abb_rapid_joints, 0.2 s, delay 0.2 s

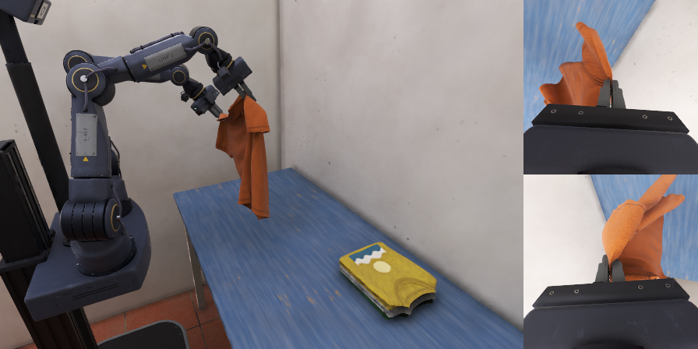R joints -73 44 -87 63 29 71 -79, 560 -72 546, 60 5 -80, -78 24 -58, 4. L joints -71 13 -61 95 -14 43 -51, 531 169 440, 63 -6 -77, 71 44 54, 2. Torso joints 573. Base. Camera 210 -984 731, 35 84 -42, 92 -40 -4
T_ROB_R: MoveAbsJ [-73.4,43.8,-87.1,63.2,29.4,70.6,-78.9], vmax, fine, tool0;
T_ROB_R: g_MoveTo 4.5;
T_ROB_L: MoveAbsJ [-70.7,13.5,-60.8,95.3,-13.7,42.6,-50.6], vmax, fine, tool0;
T_ROB_L: g_MoveTo 2.4;
Set_torso [572.6];
Set_base [0.0,0.0,0.0];

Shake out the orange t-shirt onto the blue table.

T_ROB_R: MoveAbsJ [-75.9,39.1,-86.5,67.0,27.1,69.8,-87.2], vmax, fine, tool0;
T_ROB_R: g_MoveTo 6.3;
T_ROB_L: MoveAbsJ [-69.8,16.1,-58.1,83.9,-17.3,56.9,-60.2], vmax, fine, tool0;
T_ROB_L: g_MoveTo 0.0;
Set_base [0.1,0.2,0.0];
